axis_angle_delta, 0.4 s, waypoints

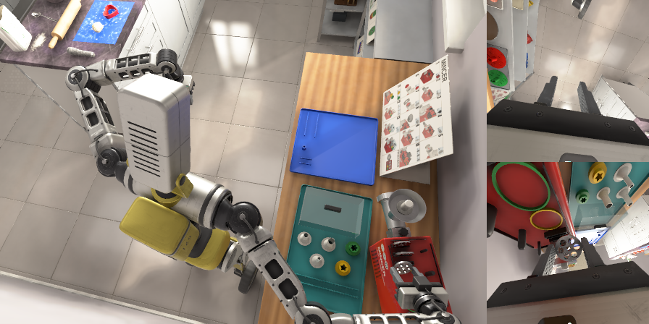R 130 -679 1089, 59 30 -75, -43 90 2, 50. L 389 204 1126, 0 0 -100, -27 96 0, 40. Base. Camera -113 -379 2076, 34 25 -90, 43 -90 -9

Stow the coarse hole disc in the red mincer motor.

right position: 2.8 -1.5 -1.3; rotation: 0.34 -0.92 0.19 11.9; gripper: 4.0
left position: 0.0 0.0 0.0
base: 0.0 0.0 0.0
